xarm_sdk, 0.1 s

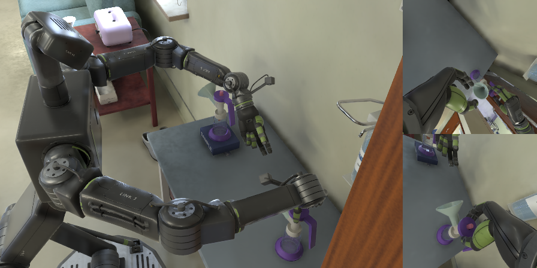R 625 -271 190, 0 -3 -100, 58 82 -2, 45, tips 14 16 124, 24 76 125, 5 75 125, -10 43 57, -22 42 52. L 587 -58 236, 3 -100 -8, -31 -9 95, 34, tips 15 -22 125, 23 -71 125, 6 -71 125, -10 -40 66, -21 -39 60. Base. Camera 242 -893 1095, 13 73 -68, 98 -17 0
right.set_servo_cartesian([624.8, -270.5, 189.5, -178.7, 0.7, 144.7])
right.set_gripper_position(397)
right.move_thumb(14.1, 16.0, 124.2)
right.move_index(23.8, 76.2, 125.0)
right.move_middle(5.1, 75.5, 125.0)
right.move_ring(-10.0, 43.0, 56.8)
right.move_little(-22.1, 41.7, 51.8)
left.set_servo_cartesian([587.2, -58.0, 236.3, 94.7, -17.9, 0.5])
left.set_gripper_position(302)
left.move_thumb(14.5, -22.2, 124.5)
left.move_index(23.3, -71.4, 125.1)
left.move_middle(6.1, -71.1, 125.4)
left.move_ring(-9.6, -40.2, 65.6)
left.move_little(-21.0, -38.8, 59.6)
base.move(0.0, 0.0, 0.0)

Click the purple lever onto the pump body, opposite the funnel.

right.set_servo_cartesian([624.1, -270.8, 178.4, -178.2, 0.4, 144.8])
right.set_gripper_position(263)
right.move_thumb(20.8, 69.8, 99.4)
right.move_index(21.0, 46.2, 116.0)
right.move_middle(5.2, 47.5, 114.1)
right.move_ring(-10.0, 43.0, 55.6)
right.move_little(-22.1, 41.7, 50.7)
left.set_servo_cartesian([588.0, -58.2, 235.8, 94.8, -17.8, 0.5])
left.set_gripper_position(301)
left.move_thumb(14.5, -22.3, 124.5)
left.move_index(23.3, -71.3, 125.1)
left.move_middle(6.0, -71.0, 125.3)
left.move_ring(-9.7, -40.0, 65.3)
left.move_little(-20.7, -38.8, 59.7)
base.move(0.0, -0.1, 0.0)
